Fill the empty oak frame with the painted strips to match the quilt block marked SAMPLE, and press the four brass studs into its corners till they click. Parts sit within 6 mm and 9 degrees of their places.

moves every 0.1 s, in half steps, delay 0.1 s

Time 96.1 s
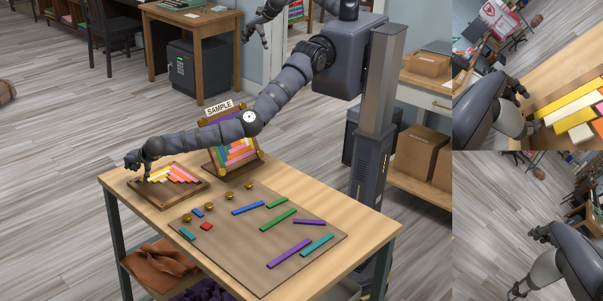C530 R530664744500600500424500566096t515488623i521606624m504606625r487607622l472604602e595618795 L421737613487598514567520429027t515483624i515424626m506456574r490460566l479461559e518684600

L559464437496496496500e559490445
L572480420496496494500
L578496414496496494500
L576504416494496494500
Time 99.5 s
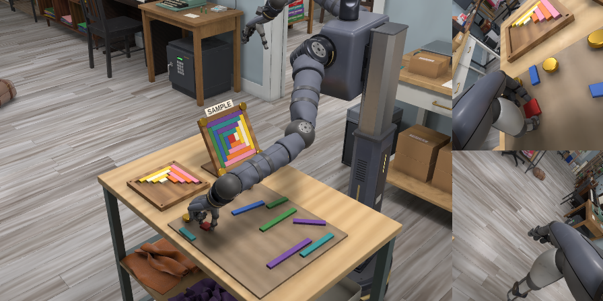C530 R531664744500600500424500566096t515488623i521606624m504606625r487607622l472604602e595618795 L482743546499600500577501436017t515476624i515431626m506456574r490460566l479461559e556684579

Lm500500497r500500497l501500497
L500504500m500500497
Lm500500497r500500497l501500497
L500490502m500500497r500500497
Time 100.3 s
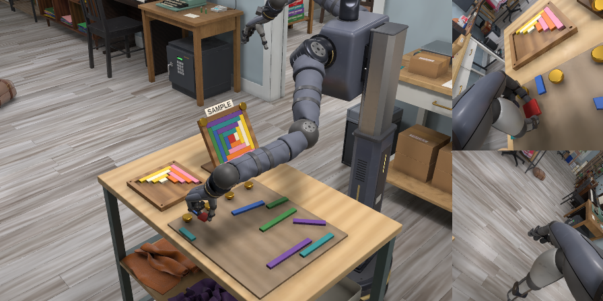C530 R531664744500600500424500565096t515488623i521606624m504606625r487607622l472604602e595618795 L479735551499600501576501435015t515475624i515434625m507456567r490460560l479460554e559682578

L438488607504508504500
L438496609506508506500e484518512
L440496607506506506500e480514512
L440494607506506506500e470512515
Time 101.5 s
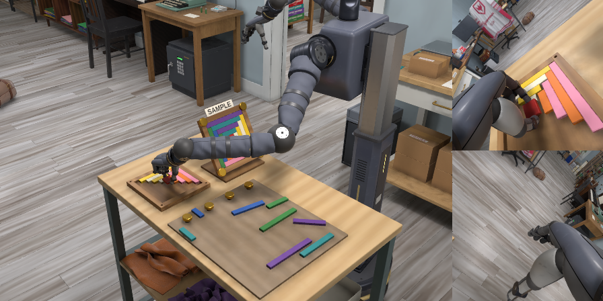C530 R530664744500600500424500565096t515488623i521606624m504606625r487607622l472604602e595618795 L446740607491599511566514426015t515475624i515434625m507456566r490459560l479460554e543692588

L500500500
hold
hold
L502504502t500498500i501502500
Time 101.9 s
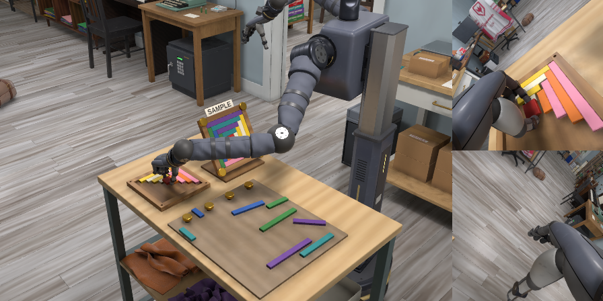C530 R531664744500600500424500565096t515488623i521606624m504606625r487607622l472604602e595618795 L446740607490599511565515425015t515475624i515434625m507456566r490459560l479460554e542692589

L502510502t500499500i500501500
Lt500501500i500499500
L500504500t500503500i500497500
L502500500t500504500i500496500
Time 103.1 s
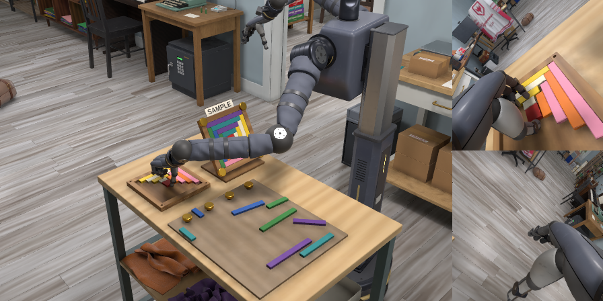C530 R530664744500600500424500566096t515488623i521606624m504606625r487607622l472604602e595618795 L445742609490599511565515425027t515483624i515424625m507456573r490460566l479461559e541693590

L510442486498500500500m500500501
L525446455496500496500
L542464421494502494500
L554484403494502494500e531478473
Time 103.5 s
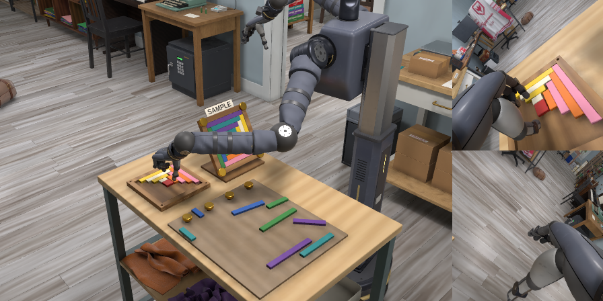C530 R530664744500600500424500565096t515488623i521606624m504606625r487607622l472604602e595618795 L449732602492599509565512425027t515483624i515424625m506456574r490460566l478461559e544690586

L560498399494502494500e533480475
L564506399494504494500
L564506403494504494500
L564510407494502494500
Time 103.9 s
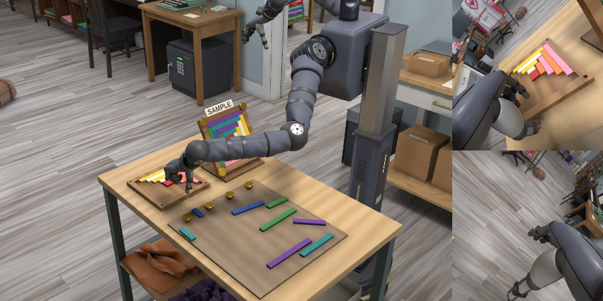C530 R531664744500600500424500565096t515488623i521606624m504606625r487607622l472604602e595618795 L463731579496600505564506423027t515483624i515424625m506456574r490460566l478461559e551686581

L562518415492502494500
L543536443494502494500
L519546474
L506532494498500498500
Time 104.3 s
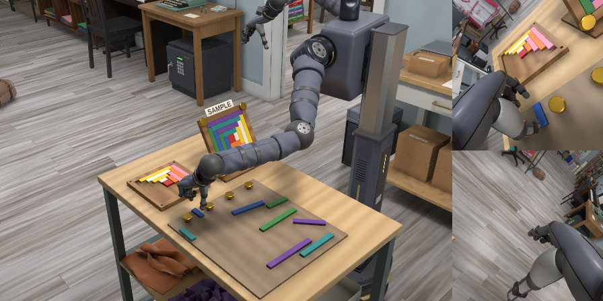C530 R531664744500600500424500565096t515488623i521606624m504606625r487607622l472604602e595618795 L474737564499600501563501422027t515483624i515424625m506456574r490460566l478461559e555684579

L500512500
L500502500
L502498500
Lt500505500i500495500
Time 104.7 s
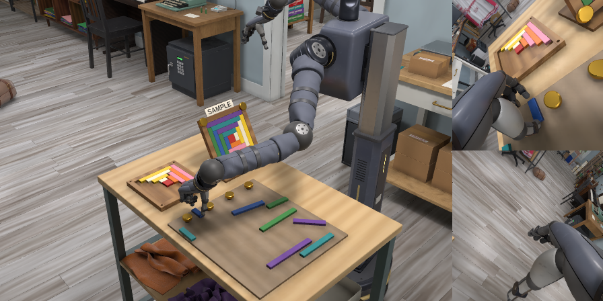C530 R531664744500600500424500566096t515488623i521606624m504606625r487607622l472604602e595618795 L474740563500600500563500422027t515483624i515424625m506456574r490460566l478461559e555685580

L500500500t500507500i500493500
L500502500
Li500498500
L500502500
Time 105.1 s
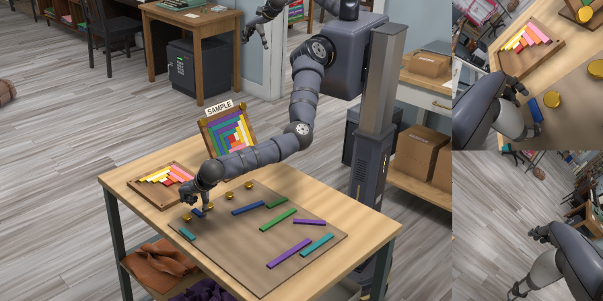C530 R530664744500600500424500566096t515488623i521606624m504606625r487607622l472604602e595618795 L474740563500600500563500422037t515489624i515417625m506456574r490460566l478461559e555685580

L500512500
L500520500
L500518502
L500512502
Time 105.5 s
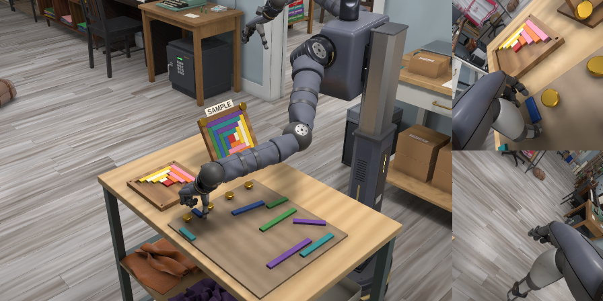C530 R530664744500600500424500565096t515488623i521606624m504606625r487607622l472604602e595618795 L474743564500600500563500422037t515489624i515417625m506456574r490460566l478461559e554687581

L500506500
Lt500499500
hold
hold
L502504498t500494500i500505500
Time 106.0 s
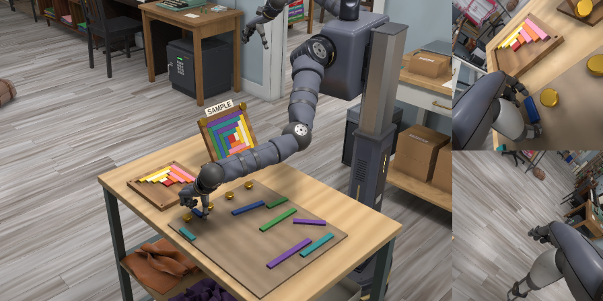C530 R531664744500600500424500565096t515488623i521606624m504606625r487607622l472604602e595618795 L474744564500600500563500422038t515490624i515417625m506456574r490460566l478461559e554687581

hold
L500504500i500505500
hold
hold
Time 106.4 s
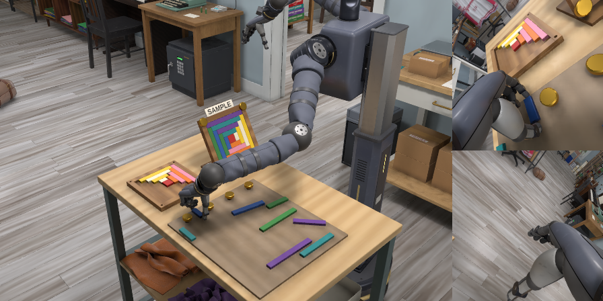C530 R531664744500600500424500565096t515488623i521606624m504606625r487607622l472604602e595618795 L474744563500600500563500422033t515488624i515423625m506456574r490460566l478461559e554687581

Lt500498500i500501500
Lt500494500i500505500m500500498r500499498l500499499
Li500505500m500500497r500500497l501500497
Lt500493500i500505500m500500497r500500497l501500497
Lm500500497r500500497l501499497
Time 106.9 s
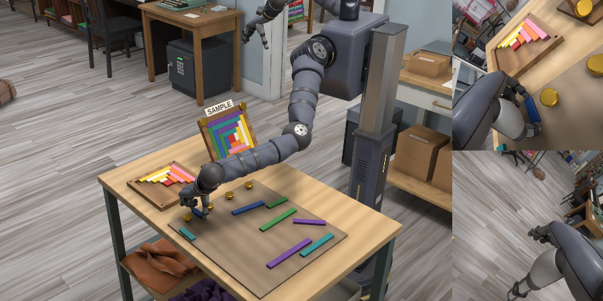C530 R531664744500600500424500565096t515488623i521606624m504606625r487607622l472604602e595618795 L474744563500600500563500422031t515487624i515425625m506456572r490460564l479461557e554687581

L500504500t501493499i501506499m500500497r500500497l500499498
Li501504499m500500497r500499498
L502504498t500495500
Lt500496500i500503500r500499500
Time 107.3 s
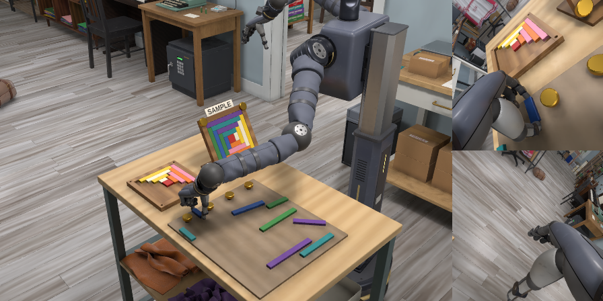C530 R531664744500600500424500566096t515488623i521606624m504606625r487607622l472604602e595618795 L474744563500600500563500422029t515485624i515425625m506456568r490459561l479460555e554687581

Lt500498500i500503500m500500501r500500501l500500501
Li500502500m500500502
Lm500500503r500500502l501500502
hold
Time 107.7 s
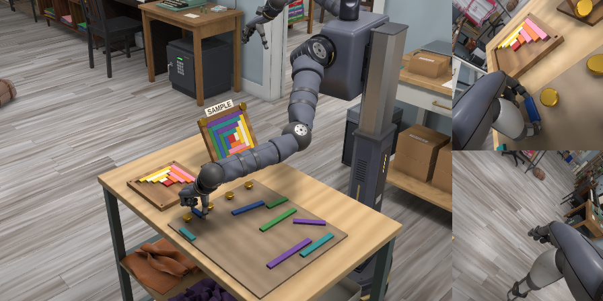C530 R531664744500600500424500566096t515488623i521606624m504606625r487607622l472604602e595618795 L474744563500600500563500422029t515485624i515425626m506456569r490459562l478460556e554687581

L500488502500498500500m500500502r500500502
L498462506500496500500l500501501e514484488
L488448514500482500500t500499500
L479454528498462498500
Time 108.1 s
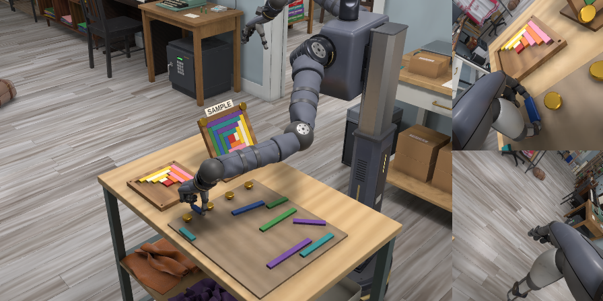C530 R530664744500600500424500566096t515488623i521606624m504606625r487607622l472604602e595618795 L474738564500600500565500424029t515485624i515425626m506456572r490459564l479461557e555685580

L471470541498450496500
L465482547498446496500
L463492549498444498500
L465498551500444498500
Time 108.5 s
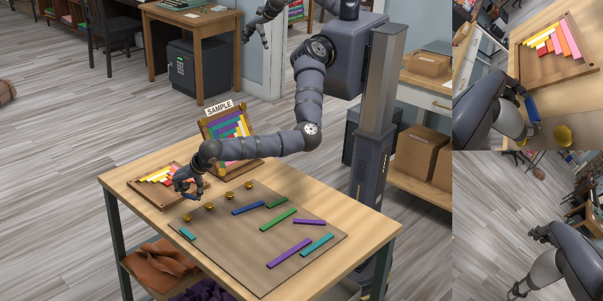C530 R531664744500600500424500566096t515488623i521606624m504606625r487607622l472604602e595617795 L467733573503600498588496454030t515486624i515425626m506456572r490459564l479461558e561685579

L467498553500446498500
L469496553500446496500
L471496555500444496500
L471498555500444498500
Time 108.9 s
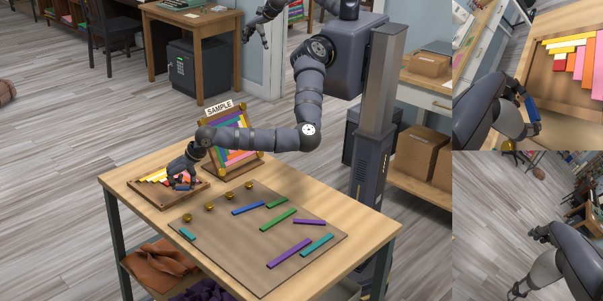C530 R531664744500600500424500566096t515488623i521606624m504606625r487607622l472604602e595617795 L460732584506600499600494493030t515486624i515425626m506456572r490459564l479461558e561686579

L475498555502444498500
L477498554502444496500
L479506552502444496500
L481516550502444496500e446506521
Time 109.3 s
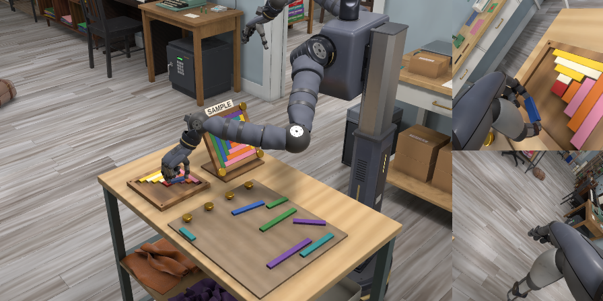C530 R531664744500600500424500566096t515488623i521606624m504606625r487607622l472604602e595617795 L455732597508600503594492534030t515486624i515425625m506456572r490459564l479461558e553689582

L485530538502450498500e454508521
L492540520500460498500e468514521
L498536508500474498500e482512516
L500518502500488500500
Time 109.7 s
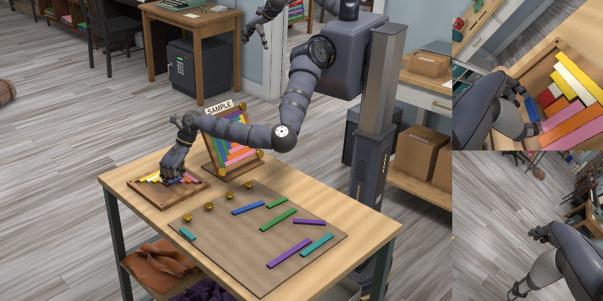C530 R530664744500600500424500565096t515488623i521606624m504606625r487607622l472604602e595618795 L452739604508599506577490563030t515486624i515425626m506456572r490459564l479461558e544691587

hold
L500500502
hold
hold
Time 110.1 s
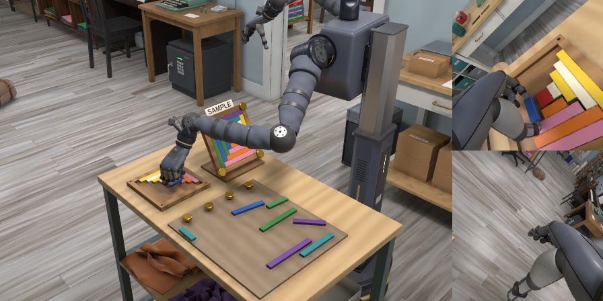C530 R531664744500600500424500565096t515488623i521606624m504606625r487607622l472604602e595617795 L452740604508600506575490566030t515486624i515425626m506456572r490459564l479461558e543692588

L500506502502500500500t500499500i500501500
L500510502t500501500i500501500
Lt500502500i500498500
L498502502t500503500i500497500
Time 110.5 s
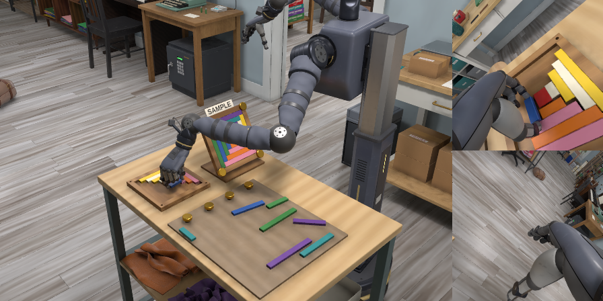C530 R531664744500600500424500566096t515488623i521606624m504606625r487607622l472604602e595617795 L452742604508599507575490566031t515486624i515425626m506456572r490459564l479461558e543692588

Lt500504500i500495500
L502498500t500506500i500491500m500500501r500500501l500500501
L508500504t500503500m500500502
L514502510r500500502l500500501
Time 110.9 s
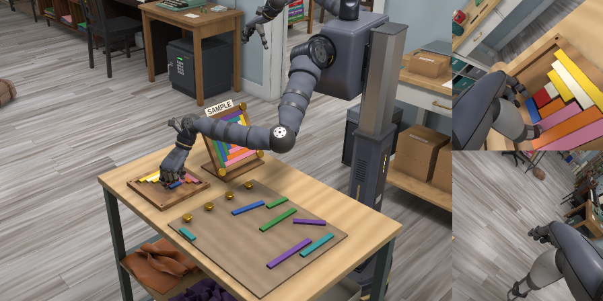C530 R530664744500600500424500566096t515488623i521606624m504606625r487607622l472604602e595617795 L452742605508599507575490566041t515492624i515416626m506456573r490459565l478461558e543692589

L512502510
L508500506
L500498500l501500501
L494494496
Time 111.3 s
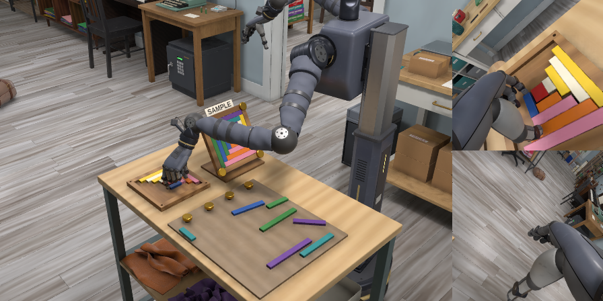C530 R531664744500600500424500566096t515488623i521606624m504606625r487607622l472604602e595617795 L454742606508599507575490566042t515492624i515413625m506456574r490459566l478461559e544693588

L494484496i500502500
L498474498i500501500m500500501
L502480500
hold
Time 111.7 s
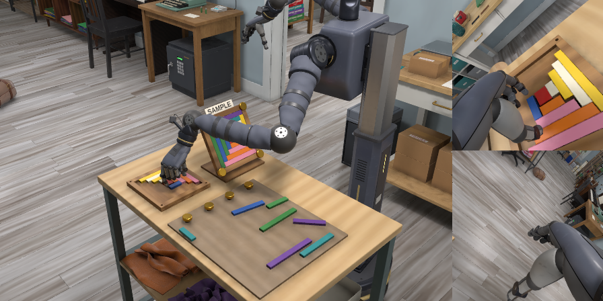C530 R530664744500600500424500566096t515488623i521606624m504606625r487607622l472604602e595617795 L453738605507599507575490566041t515492624i515415626m506456574r490459566l479461560e543692588

L500500500
hold
hold
hold
hold
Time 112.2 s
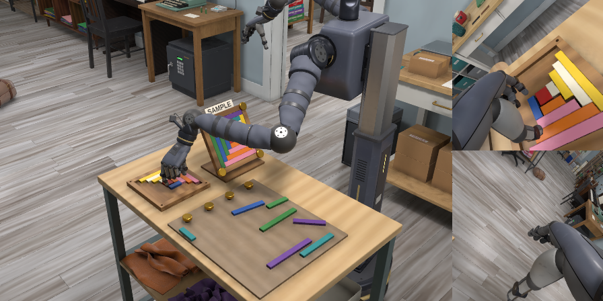C530 R531664744500600500424500566096t515488623i521606624m504606625r487607622l472604602e595617795 L453738605508599507575490566041t515492624i515415626m506456575r490459566l479461560e543692588

L500498502
hold
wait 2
L504472490t500491500i500508500
L507448472t500488500i500512500
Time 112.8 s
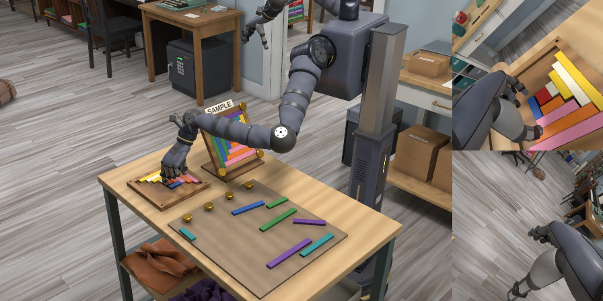C530 R530664744500600500424500566096t515488623i521606624m504606625r487607622l472604602e595617795 L453737605508599507575489566040t515491624i515415626m506456575r490459566l479461560e544691588

L515458436498502502500t500489500i500512500
L522482402498502504500t501500500i500502500e548494477
L526496385496500504500t500496500i500505499m500500498r500500498l500500498e554496479
L526500383496500504500t500498500i500503500m499500500r500501500l499500500e548496483
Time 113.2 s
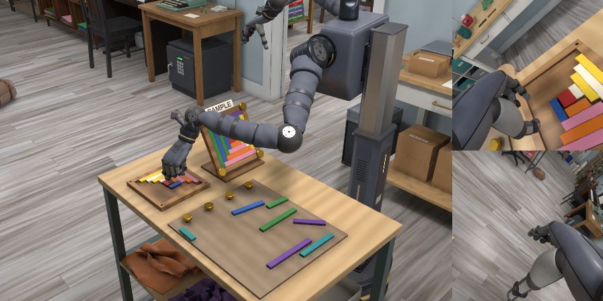C530 R531664744500600500424500565096t515488623i521606624m504606625r487607622l472604602e595618795 L456730592506600506575491565024t515481624i515427626m506456575r490459566l479461560e549690584

L524504383496502504500t500496500l500500501
L524504385496502504500i500502500m500500501r500500501l500500501
L526506385496500504500t500494499i500506499m501500498r500499498l501499498
L528508383496500504500t500499500i500502500m501500500r500499500l501500500
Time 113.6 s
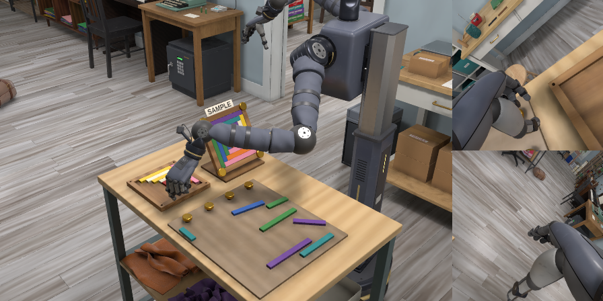C530 R531664744500600500424500565096t515488623i521606624m504606625r487607622l472604602e595618795 L461731563503600504576495564019t515478624i515430625m506457574r490460566l479461560e560689581

L526512385494500504500i500498500m500500501l500500501
L524518395494500504500r500500501e508488492
L517534432
L507544468498502502500
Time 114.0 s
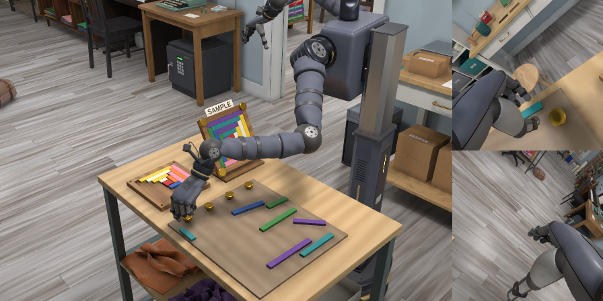C530 R531664744500600500424500565096t515488623i521606624m504606625r487607622l472604602e595618795 L467734540501600501576499564019t515477624i515430625m506457574r490459566l479461560e562688580

L500532492
hold
L500500502
L504500500
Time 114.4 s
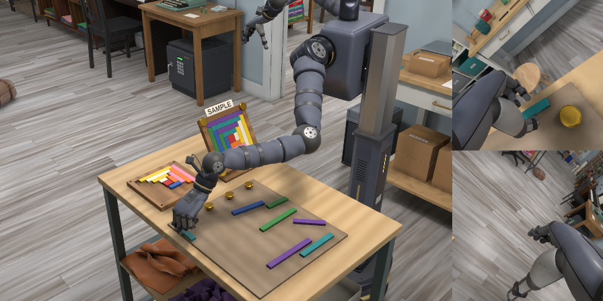C530 R530664744500600500424500566096t515488623i521606624m504606625r487607622l472604602e595618795 L467740538500600500577500564019t515477624i515430625m506456575r490459566l478461560e561689581

L502502498t500496500i500503500
L500510498t500495500i500504500
L500520500500498500500t500495500i500504500
L502520502t500496500i500504500
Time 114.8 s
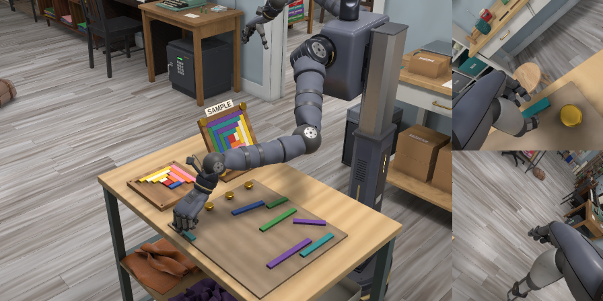C530 R531664744500600500424500566096t515488623i521606624m504606625r487607622l472604602e595618795 L467741537500600500577500564015t515474624i516432625m506456575r490459566l478461560e561689581

L500512502t500496500i500504500
L500504500i500504500
L500502500t500496499i500504499m500500499r500500499l500500499
Lt500494499i500505499m500500497r500500497l501500497
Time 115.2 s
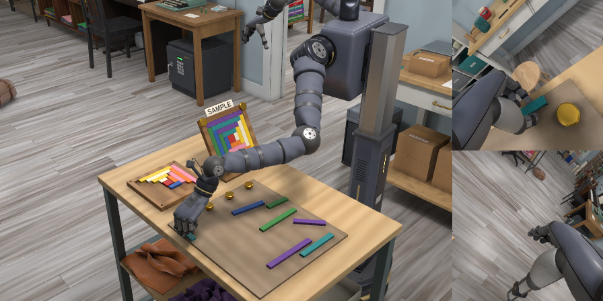C530 R531664744500600500424500565096t515488623i521606624m504606625r487607622l472604602e595618795 L468743537500600500577500564008t515470624i516436625m506456575r490459566l478461560e561690582

hold
Lm500500497r500500497l501500497
L500496502t501494499i501504499m500500497r500500497
L498470506i501505499m500500497l500500498
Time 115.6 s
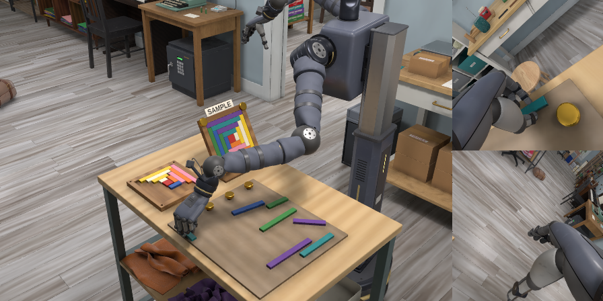C530 R531664744500600500424500565096t515488623i521606624m504606625r487607622l472604602e595618795 L467743537500600500577500564006t515468624i515439625m506456571r490460563l479461557e561690582

L492442518500500498500m500500497r500499498l500499498
L479444554502500496500m500500497
L464464593506500494500t500496499i500503499r499499499
L454482611506500492500t500497499m500500501e464494503
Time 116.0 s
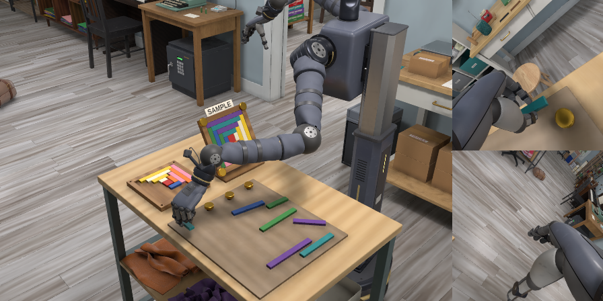C530 R531664744500600500424500565096t515488623i521606624m504606625r487607622l472604602e595618795 L465735543501600501576498564005t515468624i516439625m507456568r491459560l479460554e561688580

L452494617506500492500t500498499i500502499r500500501l500500501e456494505
L454498615508498492500m500500502r500500502l500500502e450496511
L456496615508498492500t500497499i500503499m500500502e444494515
L454494615506500494500t501495499i501505499m500500501e438490517
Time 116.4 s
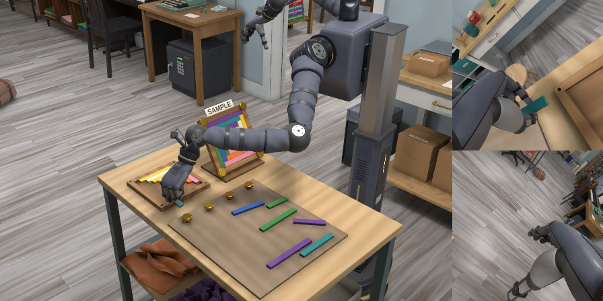C530 R530664744500600500424500566096t515488623i521606624m504606625r487607622l472604602e595618795 L455732568507600506576491565006t515468624i516438625m507456568r490459561l479460555e552687582

L450496613506500494500m500500499r500500499l500500499e430486519
L448504609508498492500m500500498r500500498e425482526
L450516599508498492500t500495499i500505499m500500498l500500498e427482530
L465534563506500496500r500500498
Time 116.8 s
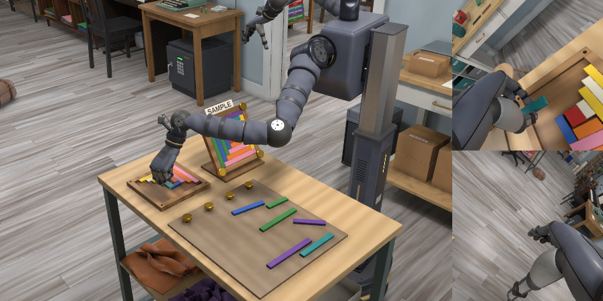C530 R531664744500600500424500566096t515488623i521606624m504606625r487607622l472604602e595618795 L444733596513599511574483565005t515468624i516439625m507456568r490459560l478460555e533683588

L485548526504500498500m500500499
L496536508t500496499i500504499
Lt500497499i500503499r500500501
Lt500498499i500502499m500500501l501500501
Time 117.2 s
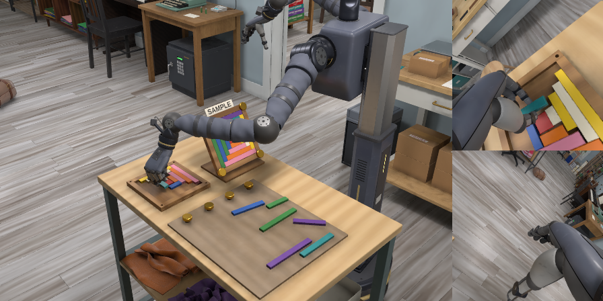C530 R530664744500600500424500565096t515488623i521606624m504606625r487607622l472604602e595618795 L440740602515598513574480565005t515468624i515439625m507456567r490459559l478460554e530685591

Lm500500502r500500502l501500502
L500500502t500499500i500501500
L500506502i500501500m500500499r500500499l500500499
L498510500500498500500t500501500i500499500
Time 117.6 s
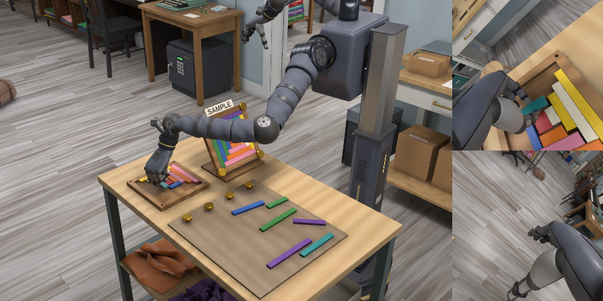C530 R531664744500600500424500565096t515488623i521606624m504606625r487607622l472604602e595618795 L440740602515598513574480565006t515468624i515438625m507456568r490459561l479460555e530685591

L498508500t500502500i500498500
Lt500503500i500497500
Lt500505500i500495500m500500501r500500501l500500501
L504500502t500506500i499494500m500501503r500500502l500500502
